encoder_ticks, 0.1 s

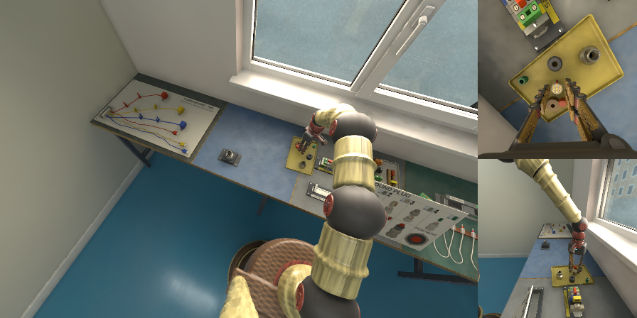R joints -8 59 22 58 0 40 -51, 748 107 46, 0 -1 -100, -87 50 0, 34. Torso joints 378. Camera 42 220 1050, 42 19 -89, 41 -91 0
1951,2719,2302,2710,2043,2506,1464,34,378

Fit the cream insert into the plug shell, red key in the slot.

1951,2720,2303,2709,2043,2504,1464,18,378
